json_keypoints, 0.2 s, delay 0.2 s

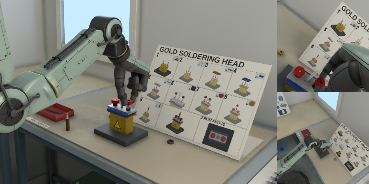R 553 107 994, 0 0 -100, 99 17 1, 8, tips 20 38 148, 21 77 149, 8 54 76, -13 51 67. Camera -101 -682 1360, 63 71 -32, 76 -65 4
{"arm": {"points": [552.7, 106.2, 1114.4, 539.3, 104.4, 994.4, 567.2, 109.2, 994.5], "thumb": [19.6, 38.0, 147.9], "index": [21.0, 76.7, 149.4], "middle": [7.8, 54.1, 75.7], "ring": [-13.3, 50.9, 67.3]}}

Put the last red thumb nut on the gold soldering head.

{"arm": {"points": [552.7, 106.3, 1107.4, 540.0, 104.5, 987.4, 566.7, 109.1, 987.5], "thumb": [18.8, 37.8, 148.0], "index": [20.9, 77.8, 149.6], "middle": [7.8, 54.1, 75.6], "ring": [-13.3, 50.1, 67.2]}}
